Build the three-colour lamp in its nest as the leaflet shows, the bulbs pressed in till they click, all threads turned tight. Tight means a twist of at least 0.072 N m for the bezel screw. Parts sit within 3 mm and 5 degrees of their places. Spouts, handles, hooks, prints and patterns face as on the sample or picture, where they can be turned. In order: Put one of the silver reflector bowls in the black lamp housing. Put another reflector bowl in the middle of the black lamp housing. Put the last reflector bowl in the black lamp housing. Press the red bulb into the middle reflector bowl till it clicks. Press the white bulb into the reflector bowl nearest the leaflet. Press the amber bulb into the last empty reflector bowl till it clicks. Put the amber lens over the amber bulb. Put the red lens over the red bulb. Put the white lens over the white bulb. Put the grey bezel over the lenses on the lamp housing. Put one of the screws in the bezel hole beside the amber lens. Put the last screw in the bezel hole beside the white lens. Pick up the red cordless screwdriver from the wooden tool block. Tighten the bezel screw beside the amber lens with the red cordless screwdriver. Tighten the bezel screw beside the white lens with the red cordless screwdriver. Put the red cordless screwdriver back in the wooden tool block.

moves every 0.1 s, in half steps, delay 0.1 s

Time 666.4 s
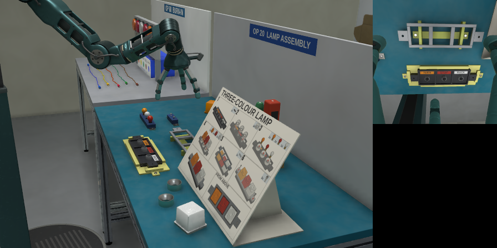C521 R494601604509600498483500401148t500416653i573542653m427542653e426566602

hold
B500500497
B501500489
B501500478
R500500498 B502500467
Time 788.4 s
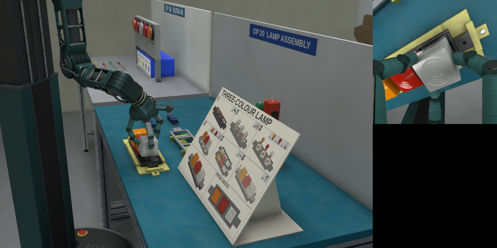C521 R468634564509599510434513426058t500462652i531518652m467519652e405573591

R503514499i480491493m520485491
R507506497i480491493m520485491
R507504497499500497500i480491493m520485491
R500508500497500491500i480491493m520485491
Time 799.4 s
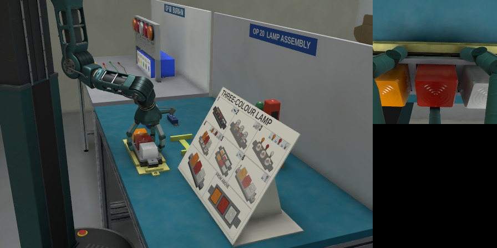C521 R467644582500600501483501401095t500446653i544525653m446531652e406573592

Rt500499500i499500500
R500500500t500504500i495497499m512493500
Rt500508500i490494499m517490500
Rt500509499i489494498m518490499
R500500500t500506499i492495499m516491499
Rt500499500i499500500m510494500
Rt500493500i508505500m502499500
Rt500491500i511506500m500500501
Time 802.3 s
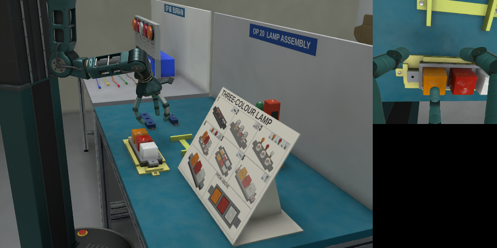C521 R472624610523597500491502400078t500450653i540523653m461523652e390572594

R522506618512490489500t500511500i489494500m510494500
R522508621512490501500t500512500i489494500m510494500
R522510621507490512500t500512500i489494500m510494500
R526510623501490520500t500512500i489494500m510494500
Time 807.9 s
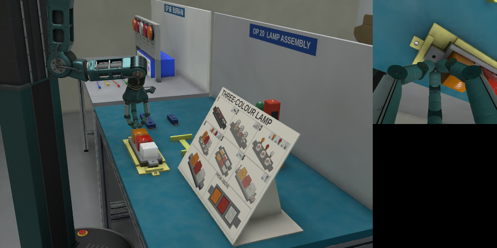C521 R453636609502600494533494406005t500490653i509505652m490506652e392572594

hold
hold
hold
R502506504
R502514508
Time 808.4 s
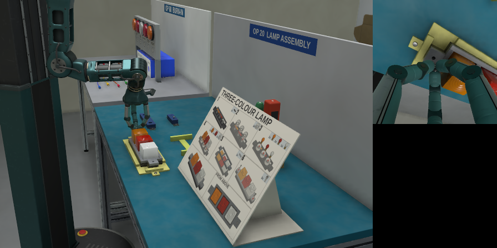C521 R453637609502600494533494406005t500490653i509505652m490506652e392572594

R501516506
R499512502
R500510500
R498510499
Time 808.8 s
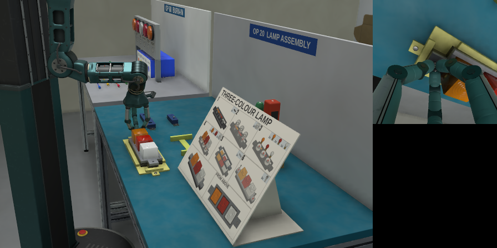C521 R453640610502600494533494406005t500490653i509505652m490506652e392572594

R501506498
hold
hold
hold
R498502499
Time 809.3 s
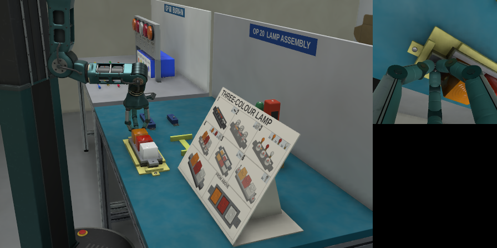C521 R453641610502600494533494406005t500490653i509505652m490506652e393572594

R498504499
R498506499
R500506500
R499504497
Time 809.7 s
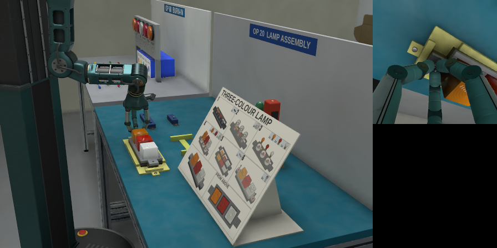C521 R453642610502600494533494406005t500490652i509505652m490506652e393572594

hold
R499502497
hold
hold
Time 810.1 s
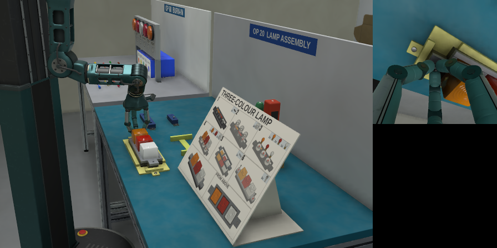C521 R453642609502600494533494406005t500490652i509505652m490506653e393572594

Rt500503499i496498498m505497497
Rt500501499i499499499m502499499
Rt500499500i501500500m499500500
Rt500498500i501501500m499501500
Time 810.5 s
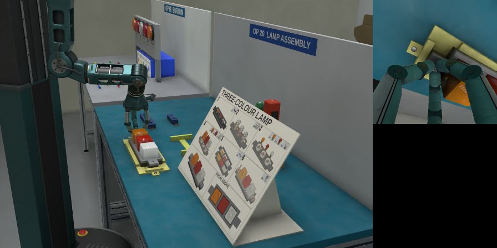C521 R453642609502600494533494406006t500490652i510506653m489506653e393572594

Rt500498500i501501500m498501500
Rt500497501i502501500m498501500
Rt500496501i503502500m497501500
Rt500496501
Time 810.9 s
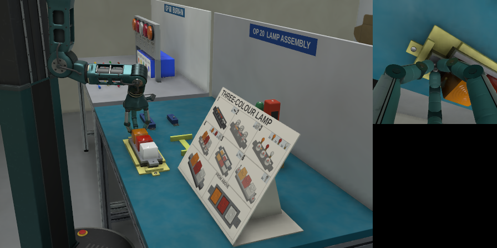C521 R453642609502600494533494406010t500489652i512507653m487507653e393572594

Rt500495501i501501500m499500500
hold
Rt500496501
R500502500t500496501
hold
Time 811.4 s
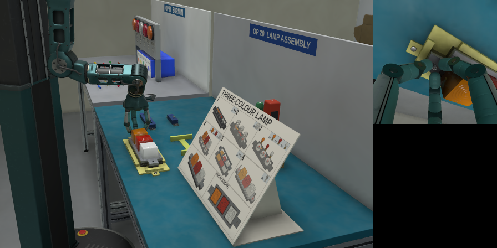C521 R453642609502600494533494406013t500486652i513508653m486508653e393572594

hold
R500490500t500493502i502501500m499501500
R500476500
R500458500t500498500
R502446504t500502499
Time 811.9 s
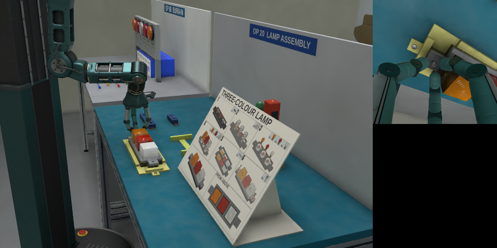C521 R453637609502600494533494406019t500480653i515508653m485508653e392572594

R517456528500502500500
R534474557
R549486578502502501500
R558494589504502501500
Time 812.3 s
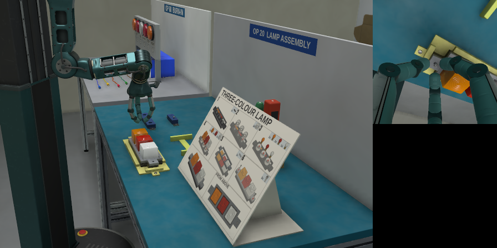C521 R459630620502600494532494405018t500482652i515509653m485509653e399573594

R560496593504504501500
R561498596504504501500
R558500597504502501500
R559502595504502501500
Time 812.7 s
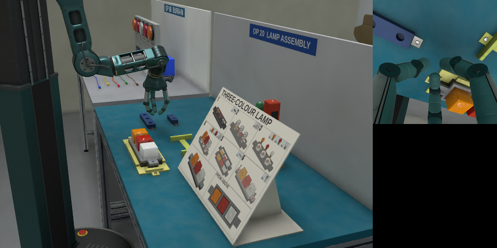C521 R472629641501600496530496405018t500482652i515509653m485509653e416571600

R559504595504502501500
R559506592504502501500
R550510577504502501500
R537514556504502501500
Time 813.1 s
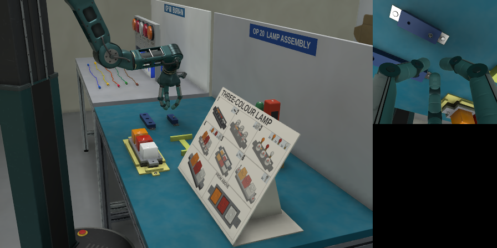C521 R484631660499600498528498404018t500482652i515509653m485509653e432565612

R519520529
R504524508
R498516499
R499504497501500498500
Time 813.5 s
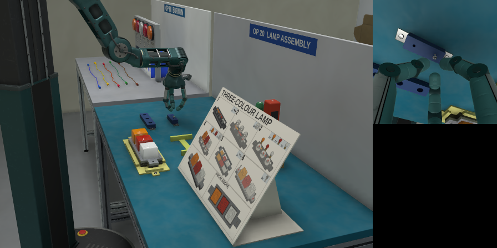C521 R486635664499600499528500404018t500482652i515509653m485509653e436563615

hold
hold
R500518500
R500534500
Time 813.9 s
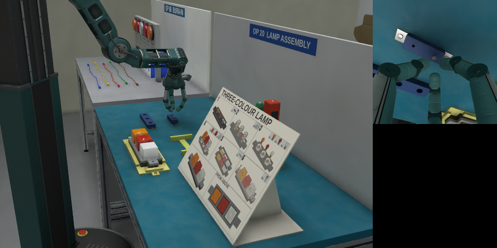C521 R487637664500600500528500404018t500482652i515509653m485509653e436563615

R500536500
R500530500501500498500
R500522500
R500514500
